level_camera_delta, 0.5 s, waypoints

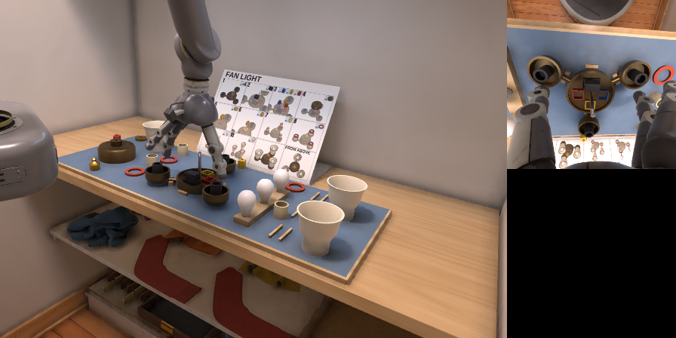R -131 343 883, -4 100 5, -85 -6 53, 152, tips 0 -89 178, 30 122 160, 0 89 179, -30 116 164. Base. Camera 440, 2 38 93, 100 -6 0

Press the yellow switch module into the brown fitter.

R501488501500500500482t500511498i500503497m500487499r500509493
